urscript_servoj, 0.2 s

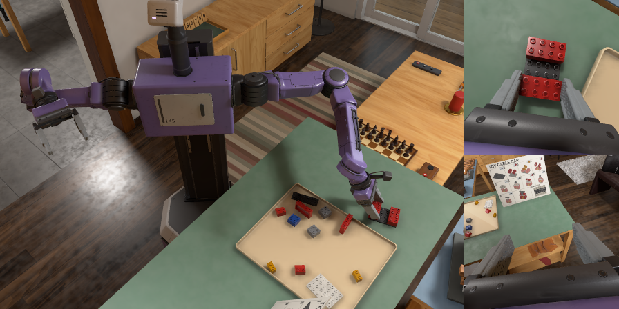R joints 146 100 84 130 87 84 -22, 410 -296 1198, 73 48 -48, 58 -81 7, 94. L joints 96 104 69 105 28 79 58, 401 656 816, 22 51 -83, 92 -40 0, 62. Torso joints 672. Camera 1225 213 2033, -67 -4 -74, 0 100 -5
servoj([2.5400, 1.7494, 1.4578, 2.2716, 1.5160, 1.4668, -0.3861]) # right
rq_move(0) # right
servoj([1.6748, 1.8076, 1.2109, 1.8350, 0.4872, 1.3809, 1.0041]) # left
rq_move(86) # left
set_torso([0.672])

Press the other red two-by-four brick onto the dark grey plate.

servoj([2.5389, 1.7428, 1.4559, 2.2706, 1.5147, 1.4630, -0.3807]) # right
servoj([1.6740, 1.7962, 1.1883, 1.8154, 0.5035, 1.3495, 1.0220]) # left
rq_move(124) # left
